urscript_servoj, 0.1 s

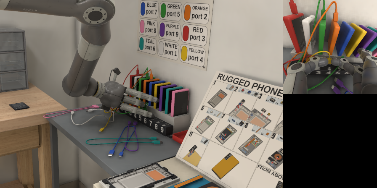R joints 41 89 43 101 33 -88 61, 751 -130 68, 82 -42 -39, -41 -90 13, 7, tips 0 -17 158, 30 95 176, 0 13 161, -30 95 176. Torso joints 919. Base. Camera -263 -810 473, 80 53 -29, 56 -83 4
servoj([0.7217, 1.5538, 0.7566, 1.7604, 0.5739, -1.5429, 1.0687])
rq_move(243)
set_thumb([0.000, -0.017, 0.158])
set_index([0.030, 0.095, 0.176])
set_middle([0.000, 0.013, 0.161])
set_ring([-0.030, 0.095, 0.176])
set_torso([0.919])
set_base([0.000, 0.000, 0.0000])

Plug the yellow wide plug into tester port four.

servoj([0.7189, 1.5583, 0.7545, 1.7542, 0.5733, -1.5413, 1.0687])
rq_move(255)
set_thumb([0.000, -0.001, 0.148])
set_index([0.030, 0.094, 0.176])
set_middle([0.000, -0.013, 0.144])
set_base([0.000, 0.000, -0.0003])
